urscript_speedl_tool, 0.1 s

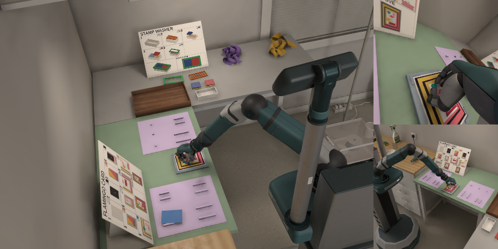R -129 1350 1223, -9 99 -7, -75 -2 66, 5, tips 18 32 106, 18 62 108, 7 43 74. Base. Camera 1360, -6 67 74, 100 9 0

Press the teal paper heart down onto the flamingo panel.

speedl(in_tool([0.002, -0.015, 0.001, 0.00, 0.00, 0.00]), a=5)
rq_move(240)
set_thumb([0.000, 0.000, 0.000])
set_index([0.000, 0.000, 0.000])
set_middle([0.000, 0.000, 0.000])
set_base([0.000, 0.000, 0.00])
